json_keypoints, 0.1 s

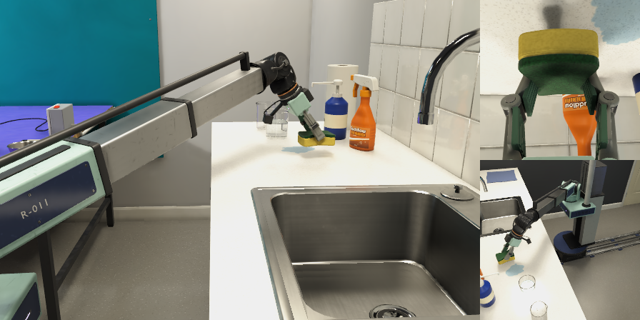R 784 712 978, 57 7 -82, -13 99 0, 48. Base. Camera 442 -538 1266, 9 96 -28, 100 -10 0
{"arm": {"points": [716.0, 703.6, 1076.3, 788.3, 678.5, 977.9, 779.6, 745.8, 977.8]}, "base": [0.0, 0.0, 0.000]}

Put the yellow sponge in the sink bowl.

{"arm": {"points": [715.9, 703.6, 1103.3, 788.2, 679.2, 1004.9, 779.7, 745.1, 1004.8]}}
